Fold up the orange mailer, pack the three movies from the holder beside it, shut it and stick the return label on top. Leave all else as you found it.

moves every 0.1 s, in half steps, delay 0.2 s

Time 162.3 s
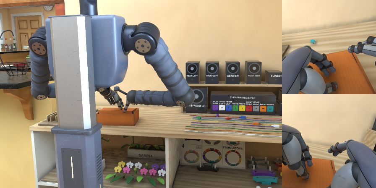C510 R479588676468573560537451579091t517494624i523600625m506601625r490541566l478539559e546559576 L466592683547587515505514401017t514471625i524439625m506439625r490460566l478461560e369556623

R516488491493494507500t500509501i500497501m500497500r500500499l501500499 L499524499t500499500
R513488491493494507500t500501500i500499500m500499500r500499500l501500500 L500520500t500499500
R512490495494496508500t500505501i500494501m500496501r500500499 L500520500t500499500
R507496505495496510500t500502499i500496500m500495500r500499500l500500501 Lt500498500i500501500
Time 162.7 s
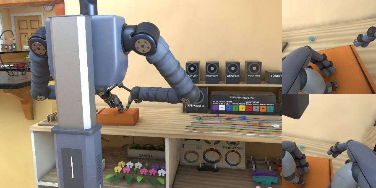C510 R481585674462574555536457583082t515500625i523595625m506598625r490541566l479539559e552556575 L466597682547587515505514401015t515470624i524439625m506439625r490460566l478461560e369557622

R506502516495498510500t500509499i500488500m500488500 L498514504t501494498i499503499m500502499r500500499l500500499
R506504522497498511500t500508500i500490500m500488500 L488496508t501490497i499505498m500505498r500500497l501500497
R504504523498498513500t500511500i500489500m500488500 L475474514t500490497
R503502524499496511500t500504500i500499500m500499500r500501500 L465452518t500492498i500503499r500500497l501499497
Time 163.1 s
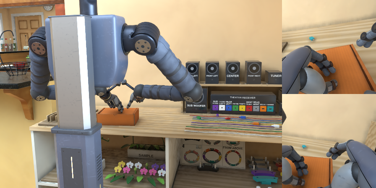C510 R483584675456573552537463585068t515505624i523587626m506589625r490540566l479539560e555554575 L466597682547587515505514401011t516466624i523441625m506439624r490460565l478461559e369557621

R500500524499496511500t500511499i500496499m500496499r500501498l500501498e501490516 L458448519503500500500t500497499i500501500m500501500
R504500526499498511500t500501500i500497500m500496500r500501500l501500500 L442462528510498505500t500503501i500497501m500498501r499500500l501500500
R506502527498498513500t500503500l501500500 L426478537516496509500t499511503i500492502m500493502r500500502l500500502e449470497
R504502529498498513500t500502500m500499500l500500501 L414486542522494513500t499514503i501490502m500491502r500499503l500500503e445472490
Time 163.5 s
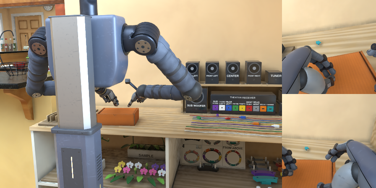C510 R483584680448570550538467586051t515515624i523580625m506582625r490541565l479539559e555553577 L457588687546587516505516401000t516457621i523445624m506443623r490460562l479460556e363553623

R504500526499500511500t500512498i500494499m500496499r500500498l500500498 L407488546526494514500r500500502l500500502e446476481
R503500521500500508500t499500500i501500500m500499500r500499500l499500500 L402490547529494514500r500500502l500500502e449478476
R503500521501498507500t500497500 L399492550530494516500e453480475
R503502519501498507500t500494501l500500501 L401496551529494517500t500501500e462484475
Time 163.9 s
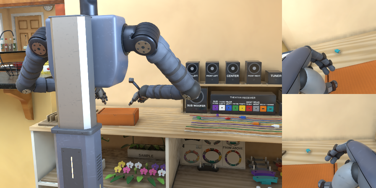C510 R484585686442565549540471587040t515521624i523575625m506578625r490541565l479539559e554552580 L438585697536587533507533406021t515471624i524435626m506434625r490460565l479461559e351547621

R504502513500500506500i500501500 L404500551526494517500e469486477
R501500507 L405506550525498516500e474488480
L405512553525500516500e478492482
L402520553523500517500e485498484
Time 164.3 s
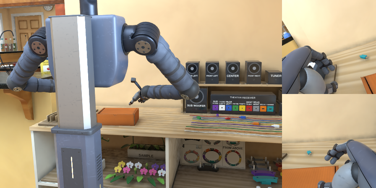C510 R484585689439562548541473587046t515516624i524577626m506578625r491540566l479539559e552552581 L416584709524582552505553415023t515472624i524434626m506434625r490460566l479461560e343543616

L403520554522500515500
L408522550520502517500
L417522545519502515500
L430518539516502512500e514520495
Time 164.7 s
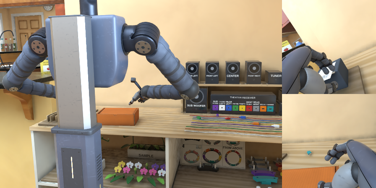C510 R484585690439562548541473587046t515516624i524577625m506578625r491540566l479539559e552552582 L395588721515574565497566425023t515472624i524434626m506434625r490460566l479461560e339542612

L447514528511500509500e513510502
L474504516507500505500
hold
hold
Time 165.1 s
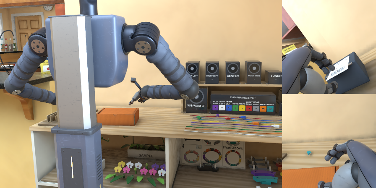C510 R484585690439563548541473587046t515516624i524577625m506578625r491540566l479539559e552552582 L381592729510569572491573432023t515472624i524434626m506434625r490460566l479461560e342546611

hold
L501500499
hold
hold
L501500499
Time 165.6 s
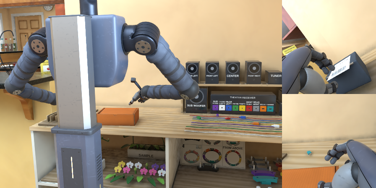C510 R484585690439562548541473587046t515516624i524577625m506578625r491540566l479539559e552552582 L381591729510568573491573433023t515472624i524434626m506434625r490460566l479461560e342546611

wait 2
L507512523
L513522545500498500500t500497500i500504499m500504500
L513516545m500502499
L507504532i500503500m500503500
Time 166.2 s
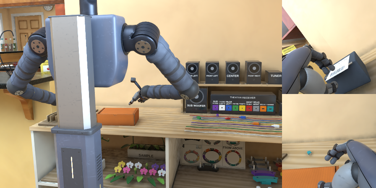C510 R484585689439562548541473587046t515516624i524577625m506578625r491540566l479539559e552552582 L382593732510568573491573433023t515472624i524434626m506434625r490460566l479461560e344547612

L503498521t500498500i499501500
L503498516t501494498i499503499m500503499r500500498l500500498
L502500509t500499500i500501500m501500500r499500500l500501500
Lt500496499i500503499m500502499r500500499l500500499
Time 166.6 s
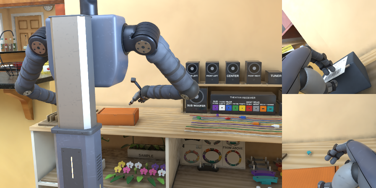C510 R484585689439562548541473587046t515516624i524577625m506578625r491540566l479539559e552552582 L383594739510568573491573433016t515469624i524438625m506437625r490460566l479461560e351549618

Lt500502501i500499501m500499501r500500501l500500501
Lt500496499i500501499m500502499r500500499l501499499
Lt500498501i500503501m500503501r500500501l501500501
Lm500504501
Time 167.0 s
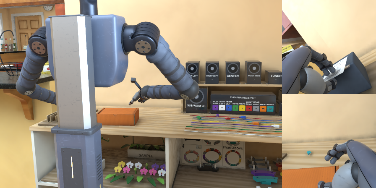C510 R484585690439562548541473587046t515516624i524577625m506578625r491540566l479539559e552552582 L384594740510568573491573432012t515466624i523440625m506438625r490460565l478461559e352549619

Lt500499501m500503501
Lt500497500i500506500m500505500
Lt500496500i500506500m500506500
Lt500495500i500502500m500501500
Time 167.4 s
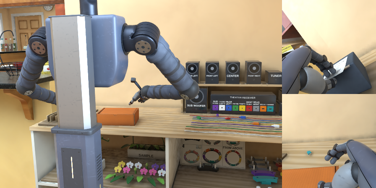C510 R484585690439562548541473587046t515516624i524577625m506578625r491540566l479539559e552552582 L384594740510568573491573433006t515464624i524443626m506442626r490460566l479461560e352549619

Lt500497500i500502499m500502499
Lt500494498i499505498m500504498r500500499l500500499
Lt500492497i499508497m500506497r500500497l500500498
Ll500500497
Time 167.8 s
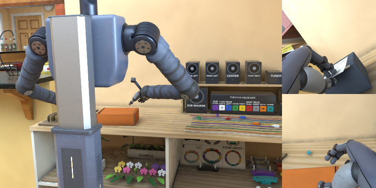C510 R484585689439562548541473587046t515516624i524577625m506578625r491540566l479539559e552552582 L383594739510568573491573433005t515463625i524444626m506443626r490460566l479461560e352549619

Lm499506497r500500497
Lt500493497i498507498m499506497r500500497l501500497
Lt501492497m499507497r500500497
Lt501491496i498508497r500500497l501499498
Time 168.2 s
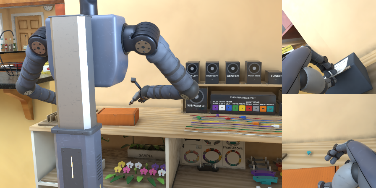C510 R484585689439562548541473587046t515516624i524577625m506578625r491540566l479539559e552552582 L383594740510568573491574433001t515461624i525446626m507444626r490460563l479461557e352549619

Lt501490497r500500497l500500498
Ll500500498
Lr500499497l500500498
L499502496
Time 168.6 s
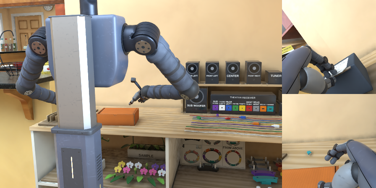C510 R484585689439562548541473587046t515516624i524577625m506578625r491540566l479539559e552552582 L384593740510567573491574433000t515461624i525447626m506445625r490460559l479460554e352549619

L499496493
L496488490t501492497i497508497r499499499l500499499
L495478486
R500498497 L495462483
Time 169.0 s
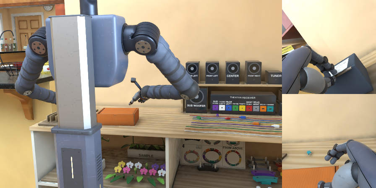C510 R484585690439562548541473587046t515516624i524577625m506578625r491540566l479539559e552552582 L383593739510568573491573433000t516459624i525446626m506445625r490459557l479460552e351549618

L497446481r500498499l500499499
L497436484
L495434483e451452493
L493436471e448446490
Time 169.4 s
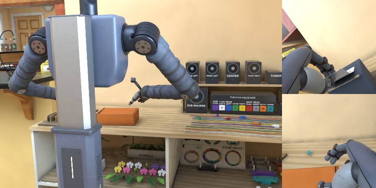C510 R484585689439562548541473587046t515516624i524577625m506578625r491540566l479539559e552552581 L382584735510568573491573433000t515459623i523449625m506447625r490458556l478459551e345546615

L494444460e450450483
L512466457e468470483
L532486458503498500500e487492488
L550496460504496499500
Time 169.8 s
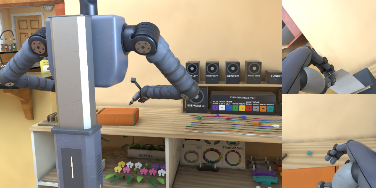C510 R484585689439562548541473587046t515516624i524577625m506578625r491540566l479539559e552552582 L381571729509568573491573433000t515459623i523449625m506447625r490457556l478458551e334536612

L562500461504496499500
L572498460504496499500
L579498459506494500500
L584498459e535536509
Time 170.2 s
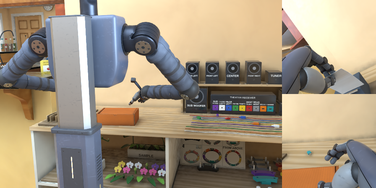C510 R484585689439562548541473587046t515516624i524577625m506578625r491540566l479539559e552552582 L393570720508566575493575434000t515459623i523449625m506447625r490457556l478458551e333536610

L587500460504496499500i499505498e539538511
L587498460504494499500e549544510
L589500458504494499500e555548507
L584498459
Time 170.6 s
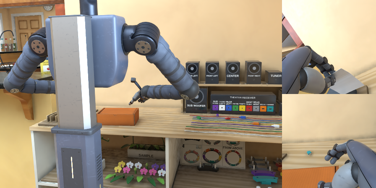C510 R484585689439562548541473587046t515516624i524577625m506578625r491540566l479539559e552552582 L411570711505563577496577437000t515459623i523449625m506447625r490457556l478458551e341544611

L582500459503498500500
L580502461
L582506459e561536502
L584508459e564534502
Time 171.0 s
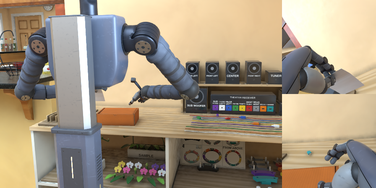C510 R484585689439562548541473587046t515516624i524577625m506578625r491540566l479539559e552552582 L429569702503562579498579438000t515459623i523449625m506447625r490457556l478458551e353554612

L586510458e568534501
L582510459e568530498
L576510462
L564510470
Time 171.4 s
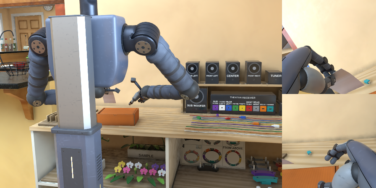C510 R484585689439562548541473587046t515516624i524577625m506578625r491540566l479539559e552552582 L448571692503562579498579438000t515459623i523449625m506447625r490457556l478458551e367562612

L551508476
L528502486
hold
hold
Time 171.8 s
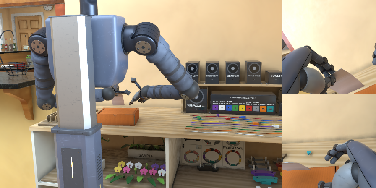C510 R484585689439562548541473587046t515516624i524577625m506578625r491540566l479539559e552552582 L460573686503561579498579439000t515459623i523449625m506447625r490457556l478458551e379567611

hold
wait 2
L499500501
hold
hold
